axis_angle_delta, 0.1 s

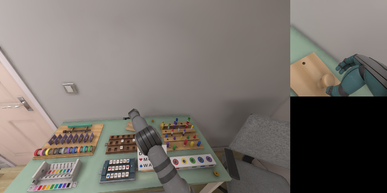R 643 172 75, 0 0 -100, 97 -24 0, 43, tips 12 11 105, 18 67 105, 3 67 105. Base. Camera 29 151 723, 84 -8 -53, -9 -100 0

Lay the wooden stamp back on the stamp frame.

position: 0.0 0.1 -1.0; rotation: -0.02 1.00 0.00 0.5; gripper: 4.3; index: 0.0 0.0 0.0; middle: 0.0 0.0 0.0
base: 0.0 0.0 0.0
